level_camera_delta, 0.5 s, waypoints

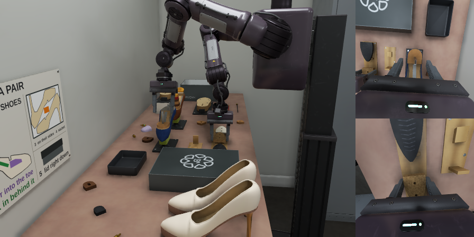R 178 480 1257, 0 100 0, -99 0 16, 57. L -67 331 1204, -5 96 -27, -98 0 18, 62. Base. Camera 507, -1 29 96, 100 2 0

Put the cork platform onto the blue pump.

R500500500500500500491 L522480460505569497500 B500500500
